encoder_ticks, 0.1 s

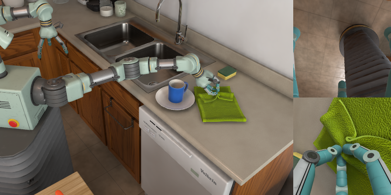R joints 86 43 80 46 93 66 -32, 370 -917 33, 16 -64 -75, -17 73 -66, 3, tips 0 -9 147, 10 4 148, -8 3 147. L joints 112 9 -91 82 -108 117 -56, 489 -14 130, 0 0 -100, 0 -100 0, 142, tips 0 82 147, 71 -41 147, -71 -41 147. Torso joints 285. Camera -858 -703 936, 78 9 -62, 12 -99 1
3029,2537,2954,2570,3102,2801,1688,3,0,-9,147,10,4,148,-8,3,147,3322,2153,1011,2981,817,3381,1415,142,0,82,147,71,-41,147,-71,-41,147,285

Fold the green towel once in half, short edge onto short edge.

3025,2535,2957,2572,3104,2799,1690,19,0,-23,146,20,12,146,-20,11,146,3322,2153,1012,2982,817,3381,1415,142,0,82,147,71,-41,147,-71,-41,147,285
